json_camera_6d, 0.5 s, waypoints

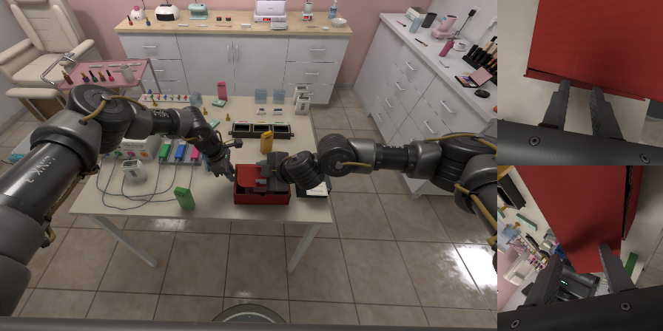R 37 22 704, -48 5 87, -3 100 -7, 45. L -62 37 820, 36 59 72, -2 78 -63, 25. Base. Camera 743, 0 -63 -77
{"right": {"position": [0.037, 0.022, 0.704], "rotation": [0.876, 0.058, 0.479, -0.026, 0.997, -0.073], "gripper": 0.045}, "left": {"position": [-0.062, 0.037, 0.820], "rotation": [0.931, -0.218, -0.292, -0.016, 0.776, -0.630], "gripper": 0.025}, "base": [0.000, 0.000, 0.000]}

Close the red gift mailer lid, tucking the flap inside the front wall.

{"right": {"position": [0.037, 0.042, 0.735], "rotation": [0.871, 0.046, 0.488, -0.012, 0.997, -0.074], "gripper": 0.046}, "left": {"position": [-0.063, 0.042, 0.827], "rotation": [0.934, -0.215, -0.287, -0.016, 0.774, -0.632], "gripper": 0.025}, "base": [0.000, 0.000, 0.000]}
